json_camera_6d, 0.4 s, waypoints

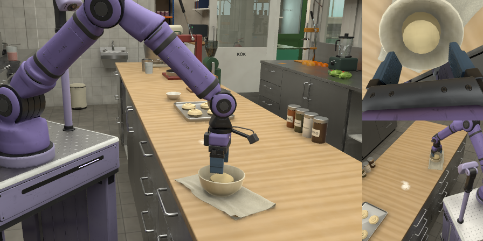R 116 130 1137, -1 96 27, -27 25 -93, 84. Camera 1431, 1 -96 -27
{"arm": {"position": [0.116, 0.130, 1.137], "rotation": [0.964, 0.077, -0.254, -0.265, 0.255, -0.930], "gripper": 0.084}}

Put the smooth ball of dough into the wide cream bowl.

{"arm": {"position": [0.077, 0.052, 1.124], "rotation": [0.963, 0.072, -0.258, -0.268, 0.269, -0.925], "gripper": 0.094}}
